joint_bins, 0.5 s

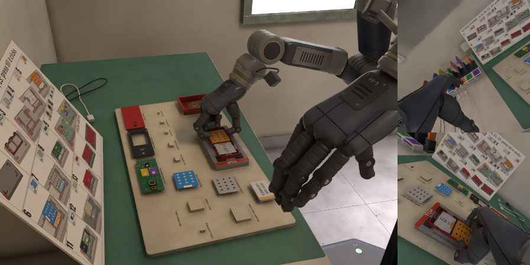R joints 34 -1 -33 107 5 -67 0, 460 -176 824, 2 9 -100, 100 2 3, 23, tips 17 21 106, 16 73 108, 6 44 69, -10 41 61, -21 40 55. L joints 25 40 -15 114 18 -115 2, 478 260 1049, 0 0 -100, -100 0 0, 96, tips 15 12 123, 21 -106 124, 4 -106 125, -13 -107 122, -28 -104 102. Torso joints 604. Base. Camera 720 571 1350, -23 -81 -54, -96 27 0

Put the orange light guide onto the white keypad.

124 129 125 127 114 128 132 52 128 128 128 128 128 128 128 128 128 128 128 128 128 128 128 128 128 128 128 128 128 128 255 128 128 128 128 128 128 128 128 128 128 128 128 128 128 128 128 128 128 128
